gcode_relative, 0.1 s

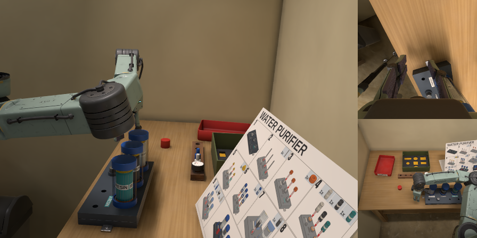R 584 158 89, 0 -1 -100, 82 -57 0, 52. Base. Camera 530 -863 459, 20 94 -29, 98 -20 4

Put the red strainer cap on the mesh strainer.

G91 G1 X18.5 Y15.4 Z-1.2 A0.0 B0.1 C3.3 S51.9
